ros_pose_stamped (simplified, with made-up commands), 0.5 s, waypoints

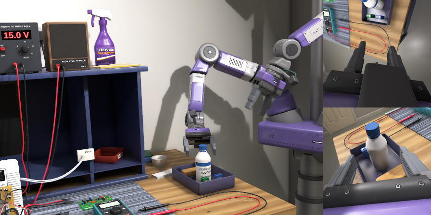R 520 -205 108, 66 66 -36, 71 -70 0, 90. L 466 -6 277, 37 -31 -87, -80 36 -47, 48. Camera 1583 648 494, -70 -69 -16, -70 72 -4
right_pose: {position: {x: 0.5200, y: -0.2051, z: 0.1083}, orientation: {x: -0.761, y: -0.317, z: -0.522, w: 0.217}}
right_gripper: {position: 0.0900}
left_pose: {position: {x: 0.4665, y: -0.0055, z: 0.2770}, orientation: {x: -0.511, y: 0.822, z: -0.238, w: 0.079}}
left_gripper: {position: 0.0479}

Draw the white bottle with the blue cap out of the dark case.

right_pose: {position: {x: 0.5650, y: -0.1604, z: 0.0765}, orientation: {x: -0.761, y: -0.319, z: -0.522, w: 0.217}}
right_gripper: {position: 0.0801}
left_pose: {position: {x: 0.4667, y: -0.0054, z: 0.2761}, orientation: {x: -0.142, y: 0.957, z: -0.188, w: 0.167}}
